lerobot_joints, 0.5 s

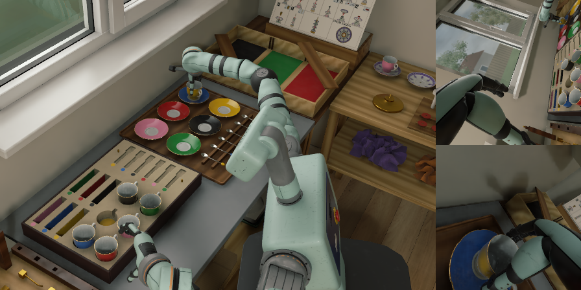R joints 95 101 -87 61 100 -89 108, 507 -736 63, -1 0 -100, -7 -100 0, 78, tips 13 -6 105, 20 85 106, 5 84 106. L joints 29 88 49 113 143 -81 -5, 471 309 330, 58 -26 -77, -30 81 -50, 81, tips 13 10 103, 18 -89 104, 3 -90 105. Torso joints 72. Camera 241 1026 1259, 7 -77 -64, -99 -15 7
{"right_j1.pos": 95.3, "right_j2.pos": 101.5, "right_j3.pos": -87.5, "right_j4.pos": 61.2, "right_j5.pos": 99.7, "right_j6.pos": -88.5, "right_j7.pos": 107.7, "right_grip.pos": 96, "right_thumb_x.pos": 13.1, "right_thumb_y.pos": -5.7, "right_thumb_z.pos": 104.7, "right_index_x.pos": 20.3, "right_index_y.pos": 84.9, "right_index_z.pos": 105.6, "right_middle_x.pos": 5.0, "right_middle_y.pos": 84.4, "right_middle_z.pos": 105.5, "left_j1.pos": 29.2, "left_j2.pos": 87.6, "left_j3.pos": 48.5, "left_j4.pos": 113.2, "left_j5.pos": 142.6, "left_j6.pos": -80.9, "left_j7.pos": -5.3, "left_grip.pos": 100, "left_thumb_x.pos": 12.7, "left_thumb_y.pos": 10.4, "left_thumb_z.pos": 103.3, "left_index_x.pos": 17.8, "left_index_y.pos": -89.1, "left_index_z.pos": 104.2, "left_middle_x.pos": 3.4, "left_middle_y.pos": -89.6, "left_middle_z.pos": 105.2, "t1.pos": 71.6}

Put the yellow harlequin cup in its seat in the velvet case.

{"right_j1.pos": 94.9, "right_j2.pos": 101.3, "right_j3.pos": -87.6, "right_j4.pos": 61.0, "right_j5.pos": 99.7, "right_j6.pos": -87.9, "right_j7.pos": 107.7, "right_grip.pos": 69, "right_thumb_x.pos": 12.7, "right_thumb_y.pos": 6.4, "right_thumb_z.pos": 104.8, "right_index_x.pos": 20.2, "right_index_y.pos": 73.1, "right_index_z.pos": 105.7, "right_middle_x.pos": 5.0, "right_middle_y.pos": 72.5, "right_middle_z.pos": 105.5, "left_j1.pos": 29.2, "left_j2.pos": 87.6, "left_j3.pos": 48.5, "left_j4.pos": 113.2, "left_j5.pos": 142.6, "left_j6.pos": -80.9, "left_j7.pos": -5.3, "left_grip.pos": 100, "left_thumb_x.pos": 12.7, "left_thumb_y.pos": 10.3, "left_thumb_z.pos": 103.3, "left_index_x.pos": 17.8, "left_index_y.pos": -89.0, "left_index_z.pos": 104.3, "left_middle_x.pos": 3.4, "left_middle_y.pos": -89.5, "left_middle_z.pos": 105.3, "t1.pos": 71.6}
